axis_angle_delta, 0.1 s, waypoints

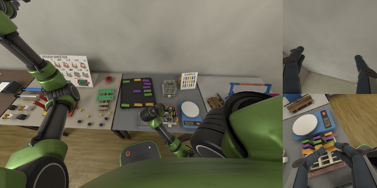R 287 -276 103, -27 -62 -74, -87 49 -10, 21, tips 0 -20 146, 12 20 147, -12 16 146. L 714 346 728, 94 17 28, 26 16 -95, 126, tips 0 75 145, 12 -74 147, -12 -74 147. Base. Head -14 57. Camera 101 -16 781, 53 -13 -84, -24 -97 0

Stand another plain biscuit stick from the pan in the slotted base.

right position: 0.0 0.0 -0.8; gripper: 0.6; thumb: 0.0 0.2 -0.1; index: 0.0 -0.5 -0.2; middle: 0.0 0.0 0.0
left position: 0.0 0.0 0.0; rotation: -0.18 0.98 0.04 0.5
base: 0.0 0.0 0.0
head: 0.2 0.0
